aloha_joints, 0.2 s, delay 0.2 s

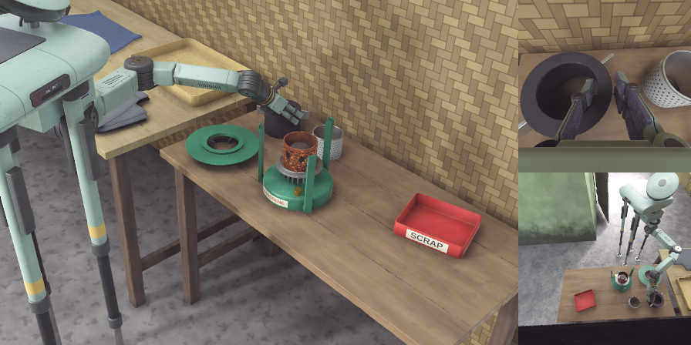R joints -11 87 90 88 131 60 -61, 852 -401 827, 63 -36 -69, -47 -88 3, 33. Torso joints 600. Base. Camera -887 -1108 1901, 74 35 -58, 44 -90 2
[-0.187, 1.522, 1.578, 1.542, 2.289, 1.054, -1.064, 0.28, 0.600, 0.000, 0.000, 0.000]

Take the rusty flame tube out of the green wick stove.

[-0.185, 1.579, 1.525, 1.561, 2.221, 1.104, -1.038, 0.66, 0.600, 0.000, 0.000, 0.000]
